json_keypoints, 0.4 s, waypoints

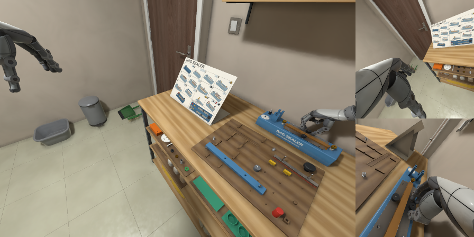R 663 -614 81, 3 2 -100, 83 56 4, 26, tips 15 29 134, 26 72 135, 7 72 135, -11 44 70. L 473 398 414, 0 0 -100, -100 0 0, 104, tips 9 10 133, 25 -112 135, 6 -113 135, -11 -113 131. Base. Camera 139 4 568, 76 5 -65, 6 -100 0
{"right": {"points": [658.9, -617.1, 201.3, 643.8, -627.2, 80.4, 682.3, -601.5, 82.3], "thumb": [15.0, 29.1, 134.2], "index": [25.9, 71.5, 135.3], "middle": [6.5, 71.7, 135.2], "ring": [-10.6, 44.1, 69.7]}, "left": {"points": [473.0, 398.0, 534.2, 411.0, 398.1, 414.3, 534.7, 398.1, 414.1], "thumb": [8.8, 10.0, 133.1], "index": [24.9, -112.4, 134.9], "middle": [6.5, -112.6, 135.3], "ring": [-11.3, -113.3, 131.3]}, "base": [0.0, 0.0, 0.000]}

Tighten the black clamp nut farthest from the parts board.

{"right": {"points": [659.8, -617.1, 200.6, 647.5, -624.9, 80.0, 678.4, -603.5, 81.3], "thumb": [16.1, 34.5, 134.2], "index": [25.4, 65.8, 135.3], "middle": [6.5, 66.7, 135.2], "ring": [-10.7, 44.0, 70.4]}, "left": {"points": [473.0, 398.2, 534.0, 411.0, 398.1, 414.1, 534.7, 398.1, 413.9]}, "base": [-0.1, 0.0, 0.000]}
